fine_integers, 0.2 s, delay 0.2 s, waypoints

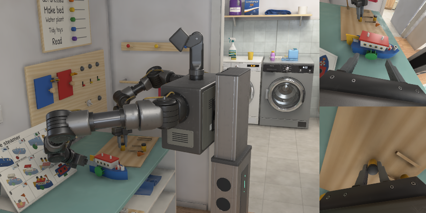R 602 -210 39, 0 0 -100, -49 -87 0, 27. L 529 181 103, -13 -83 -53, -99 15 0, 76. Base. Camera -526 1385 792, 46 -85 -26, -88 -48 -2
60181,-21012,3921,-30358,7998,-44,2663,52928,18082,10284,14672,-17067,8043,7633,0,0,0

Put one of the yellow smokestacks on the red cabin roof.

58684,-16137,8921,-31388,-25,-33,37,52871,18133,10317,14672,-17068,8042,7633,-1,0,-9
